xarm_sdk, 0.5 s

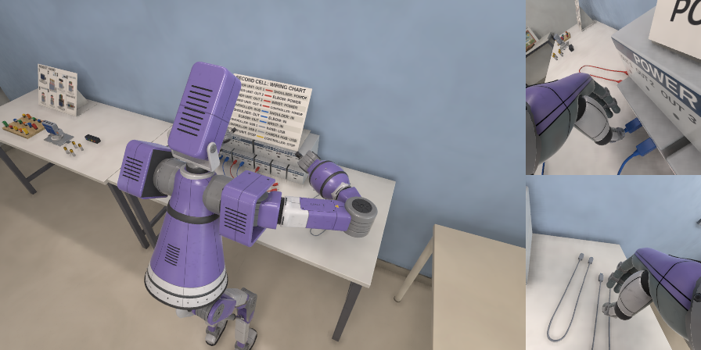R 469 -305 193, 8 6 -100, 78 -62 3, 25, tips 15 26 125, 24 67 125, 7 67 125, -10 40 66. L 565 321 72, 13 0 -99, -9 -100 -2, 25, tips 15 -27 124, 23 -67 126, 7 -67 125, -10 -40 66. Base. Camera -440 -494 1113, 64 34 -69, 44 -90 -3
right.set_servo_cartesian([469.3, -305.4, 192.7, 178.5, -5.4, 51.8])
right.set_gripper_position(223)
right.move_thumb(15.0, 26.5, 124.5)
right.move_index(23.7, 66.7, 125.0)
right.move_middle(6.8, 66.6, 125.1)
right.move_ring(-10.0, 40.0, 65.9)
left.set_servo_cartesian([564.6, 321.1, 71.7, -179.1, -7.2, -5.4])
left.set_gripper_position(223)
left.move_thumb(15.2, -26.6, 124.4)
left.move_index(23.4, -66.9, 125.7)
left.move_middle(6.8, -66.7, 125.1)
left.move_ring(-10.0, -40.4, 65.6)
base.move(0.0, 0.0, 0.0)

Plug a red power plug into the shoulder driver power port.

right.set_servo_cartesian([469.0, -305.0, 192.2, 178.6, -5.3, 51.8])
right.set_gripper_position(227)
right.move_thumb(14.8, 26.6, 124.5)
right.move_middle(6.7, 66.0, 125.0)
right.move_ring(-10.0, 40.0, 66.0)
left.set_servo_cartesian([574.9, 384.4, 135.7, -179.2, -6.7, -25.8])
left.set_gripper_position(222)
left.move_thumb(15.4, -25.8, 124.4)
left.move_index(23.5, -67.4, 125.7)
left.move_middle(6.9, -66.5, 125.1)
left.move_ring(-10.0, -40.5, 65.7)
